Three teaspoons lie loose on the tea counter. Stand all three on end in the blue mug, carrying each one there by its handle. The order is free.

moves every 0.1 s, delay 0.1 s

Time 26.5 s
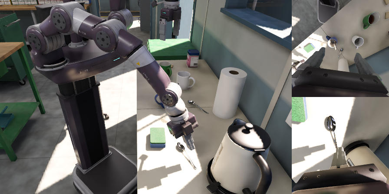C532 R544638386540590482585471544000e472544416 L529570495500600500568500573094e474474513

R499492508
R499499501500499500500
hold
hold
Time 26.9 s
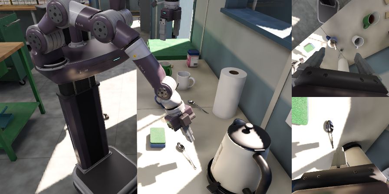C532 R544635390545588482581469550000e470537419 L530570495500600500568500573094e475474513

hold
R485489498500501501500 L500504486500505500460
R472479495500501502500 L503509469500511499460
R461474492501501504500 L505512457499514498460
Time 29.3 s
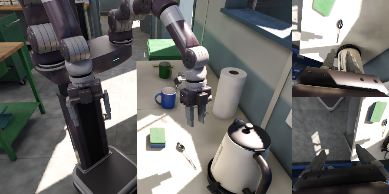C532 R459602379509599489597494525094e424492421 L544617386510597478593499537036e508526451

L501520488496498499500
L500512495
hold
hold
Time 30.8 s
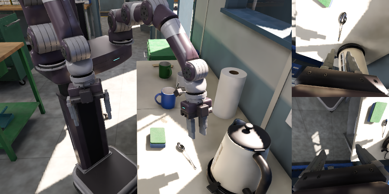C532 R459603379509599489597494525094e425493421 L545624382511596474592500539036e509533449

R500519501e502519497 L499520502e501521499
R500523501e502522497 L499524502e501524499
R499520501e501521499 L500520501e500522499
R499518501e500520499 L500518501e500520500
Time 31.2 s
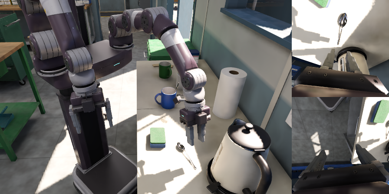C532 R459612379509599489597494525094e425502420 L545634382511596475592500539036e509542448

R499517502e500519499 L499516502e500520500
R500516502e500520500 L499516501e500520500
R500511501e498517502 L500511501e500516500
hold
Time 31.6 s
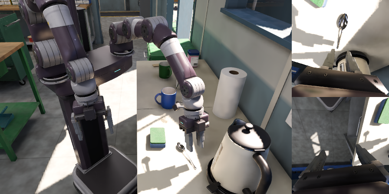C532 R459619379509599489597494525094e425510421 L545641382511596475592500539036e509549449

R499500501
hold
hold
hold
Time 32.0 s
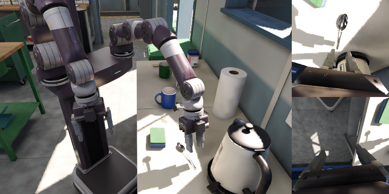C532 R459619379509599489597494525094e424510421 L545641382511596474592500539036e509549449

L499509494500500500490
L498517488500501500500
L498522489
L499523493
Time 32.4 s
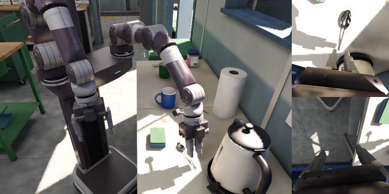C532 R459619379509599489597494525094e424510421 L544647378510596475593500538026e509558446

L499522496
L499518499
L499513501
L500509501
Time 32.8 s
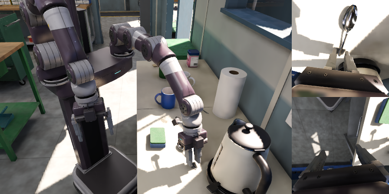C532 R459619379509599489597494525094e424510421 L544655377510596475593500538026e509565445

L500505501
hold
L499501501500501500474
hold
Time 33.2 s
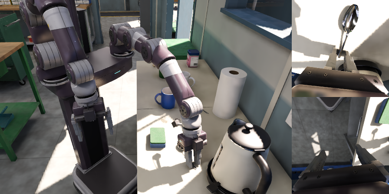C532 R459619380509599489597494525094e424510421 L544656377511596474593500538026e509567445

L500501502500500500500
L500502502
hold
hold
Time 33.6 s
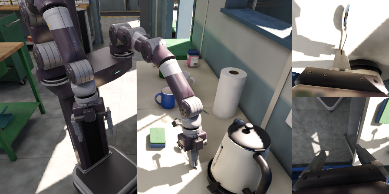C532 R459619380509599489597494525094e424510421 L544656377511596474593500537002e509567445

L499488506
L498472511
L498458519499499498500
L496455529497499495500
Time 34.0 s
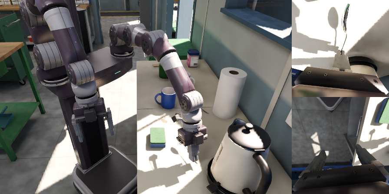C532 R459620379509599489597494525094e424510421 L544646381512596473592499538002e508553448

L496457537495500493500
L496461541493501492500
L496465543492500492500
L495468545493499492500
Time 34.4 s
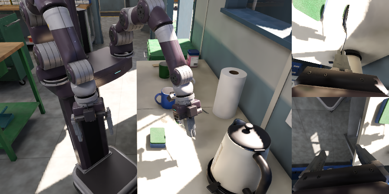C532 R459619380509599489597494525094e424510421 L543631394521591464592493538002e505532456

L495471547493499492500
L495473548493498492500
L495474550493497492500
L496476551493497492500
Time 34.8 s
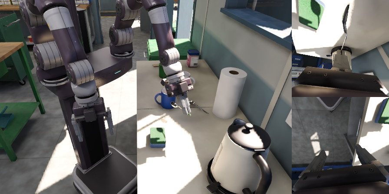C532 R459619379509599489597494525094e424510421 L540618416534582454590486542002e499512474

L495478551493496492500
L495480550492496493500
L496482547488497497500
L495484541484498501500e501493533
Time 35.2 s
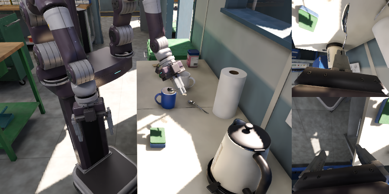C532 R459619380509599489597494525094e424510421 L539609437543571445587485548002e496504488

Re499500501 L494487532482500504500e503500530
R500499501 L494489526481501504500
L494490522481502503500
L495490521481502501500
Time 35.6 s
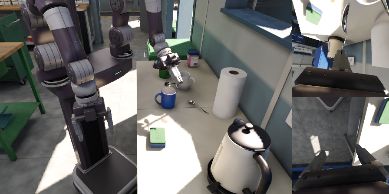C532 R459619380509599489597494525094e424510421 L537605448539559429587501549002e498504497

L495490520480503499500
L496490519480504497500
L496491518481505495500
L496492517483506494500
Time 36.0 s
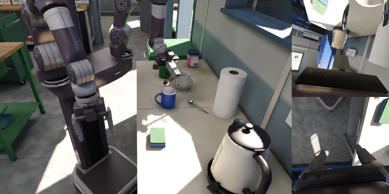C532 R459619380509599489597494525094e424510421 L535601457536533412590513541002e512513509

L496493516485507492500
L495494514486508491500
L495495513489507491500
L496497512493505491500
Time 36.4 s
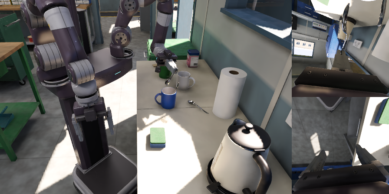C532 R459619380509599489597494525094e424510421 L534599463528511405595509529002e522524520

L497500510496503491500
L498503508498501493500
L499502505500499496500
hold
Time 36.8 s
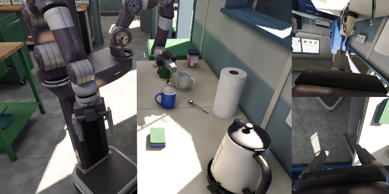C532 R459619380509599489597494525094e424510421 L533600467527505404596501527002e524529524

hold
hold
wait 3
L498499500
hold
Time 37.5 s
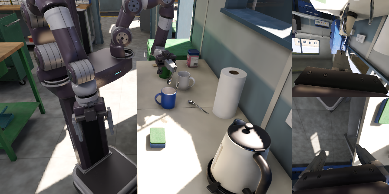C532 R459619380509599489597494525094e424510421 L533600467527505404596500527002e524529525

hold
hold
L497511500500501499500
L496524499
L497532499
